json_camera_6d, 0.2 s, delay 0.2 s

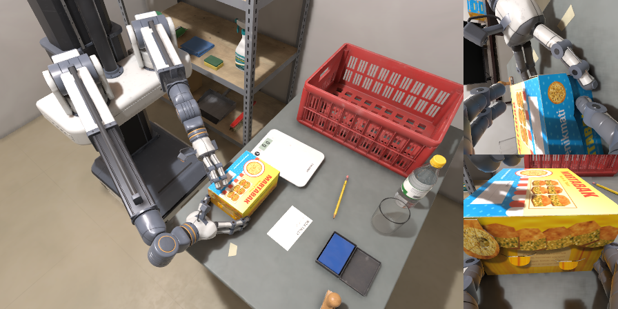R -14 166 909, 63 -28 72, 74 48 -46, 124, tips 0 -72 146, 12 70 147, -12 68 148. L -41 91 899, 38 92 -11, -20 20 96, 83, tips 0 51 145, 12 -49 147, -12 -49 147. Camera 839, -1 -62 -79
{"right": {"position": [-0.014, 0.166, 0.909], "rotation": [0.220, -0.829, -0.513, 0.745, 0.483, -0.461], "gripper": 0.124, "thumb": [0.000, -0.072, 0.146], "index": [0.012, 0.070, 0.147], "middle": [-0.012, 0.068, 0.148]}, "left": {"position": [-0.041, 0.091, 0.899], "rotation": [-0.901, 0.346, -0.263, -0.203, 0.199, 0.959], "gripper": 0.083, "thumb": [0.000, 0.051, 0.145], "index": [0.012, -0.049, 0.147], "middle": [-0.012, -0.049, 0.147]}}

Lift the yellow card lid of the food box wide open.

{"right": {"position": [-0.015, 0.165, 0.910], "rotation": [0.217, -0.831, -0.512, 0.747, 0.479, -0.461], "gripper": 0.109, "thumb": [0.000, -0.055, 0.151], "index": [0.012, 0.053, 0.151], "middle": [-0.012, 0.049, 0.152]}, "left": {"position": [-0.039, 0.086, 0.891], "rotation": [-0.901, 0.347, -0.260, -0.199, 0.202, 0.959], "gripper": 0.082, "thumb": [0.000, 0.049, 0.146], "index": [0.012, -0.049, 0.147], "middle": [-0.012, -0.049, 0.147]}}
